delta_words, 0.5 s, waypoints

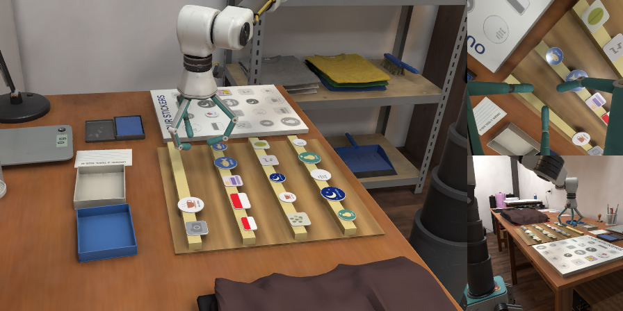R -53 601 1050, 0 100 0, 47 0 -88, 47, tips 0 -30 167, 26 15 167, -26 15 167. Base. Camera 636, 3 50 87, 100 -6 0

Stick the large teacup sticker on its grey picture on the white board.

R right 2 down 7 near 177 cw 1 open 1t500500500i500500500m500500500 B500500500
